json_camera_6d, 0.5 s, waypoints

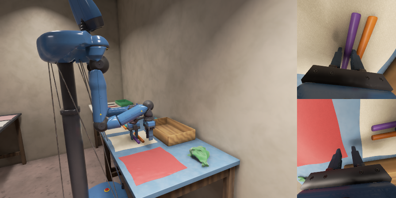R 7 264 1148, 4 98 17, -40 -14 90, 32. L -114 308 1328, 5 98 17, 91 -11 40, 29. Base. Camera 541, -4 -98 -17
{"right": {"position": [0.007, 0.264, 1.148], "rotation": [-0.914, 0.106, -0.391, -0.403, -0.143, 0.904], "gripper": 0.032}, "left": {"position": [-0.114, 0.308, 1.328], "rotation": [-0.409, -0.138, 0.902, 0.911, -0.112, 0.397], "gripper": 0.029}, "base": [0.000, 0.000, 0.000]}

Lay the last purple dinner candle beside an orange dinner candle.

{"right": {"position": [0.007, 0.264, 1.148], "rotation": [-0.914, 0.106, -0.391, -0.403, -0.143, 0.904], "gripper": 0.032}, "left": {"position": [-0.114, 0.293, 1.325], "rotation": [-0.410, -0.137, 0.902, 0.911, -0.112, 0.397], "gripper": 0.029}, "base": [0.000, 0.000, 0.000]}
